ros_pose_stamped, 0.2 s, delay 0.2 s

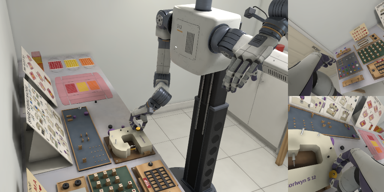R 345 -34 65, 0 0 -100, 61 -79 0, 20, tips 13 29 124, 22 68 125, 6 61 123, -10 43 55, -22 42 51. L 320 473 535, 0 0 -100, -100 0 0, 96, tips 15 12 123, 21 -106 124, 4 -106 125, -13 -107 122, -28 -104 102. Base. Camera 939 921 859, -48 -74 -48, -85 53 4
right_pose: {position: {x: 0.3450, y: -0.0336, z: 0.0654}, orientation: {x: 0.947, y: 0.322, z: -0.001, w: 0.002}}
right_gripper: {position: 0.0201}
right_thumb: {thumb_x: 0.0130, thumb_y: 0.0295, thumb_z: 0.1237}
right_index: {index_x: 0.0224, index_y: 0.0679, index_z: 0.1247}
right_middle: {middle_x: 0.0059, middle_y: 0.0614, middle_z: 0.1227}
right_ring: {ring_x: -0.0098, ring_y: 0.0429, ring_z: 0.0554}
right_little: {little_x: -0.0220, little_y: 0.0416, little_z: 0.0505}
left_pose: {position: {x: 0.3202, y: 0.4734, z: 0.5345}, orientation: {x: 0.708, y: -0.707, z: 0.000, w: 0.000}}
left_gripper: {position: 0.0960}
left_thumb: {thumb_x: 0.0150, thumb_y: 0.0120, thumb_z: 0.1231}
left_index: {index_x: 0.0211, index_y: -0.1057, index_z: 0.1242}
left_middle: {middle_x: 0.0040, middle_y: -0.1062, middle_z: 0.1253}
left_ring: {ring_x: -0.0126, ring_y: -0.1069, ring_z: 0.1215}
left_little: {little_x: -0.0282, little_y: -0.1044, little_z: 0.1022}
base: {forward: 0.0000, left: 0.0000, turn_left: 0.000}

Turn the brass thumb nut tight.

right_pose: {position: {x: 0.3459, y: -0.0343, z: 0.0654}, orientation: {x: 0.770, y: 0.638, z: -0.002, w: -0.002}}
right_gripper: {position: 0.0157}
right_thumb: {thumb_x: 0.0154, thumb_y: 0.0318, thumb_z: 0.1227}
right_index: {index_x: 0.0224, index_y: 0.0640, index_z: 0.1247}
right_ring: {ring_x: -0.0100, ring_y: 0.0427, ring_z: 0.0556}
right_little: {little_x: -0.0216, little_y: 0.0416, little_z: 0.0505}
left_pose: {position: {x: 0.3199, y: 0.4728, z: 0.5348}, orientation: {x: 0.708, y: -0.707, z: 0.000, w: 0.000}}
base: {forward: 0.0000, left: 0.0001, turn_left: 0.000}
